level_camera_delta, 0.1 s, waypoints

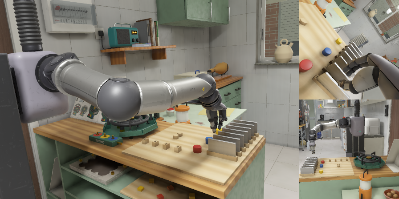R 209 272 759, 5 100 7, 62 -9 78, 17, tips 12 25 105, 20 55 106, 5 54 105, -8 34 55. Base. Camera 390, -2 20 98, 100 8 0

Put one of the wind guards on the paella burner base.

R516515487499502500501t500499500i500500500m500500500r500500499 B500500500
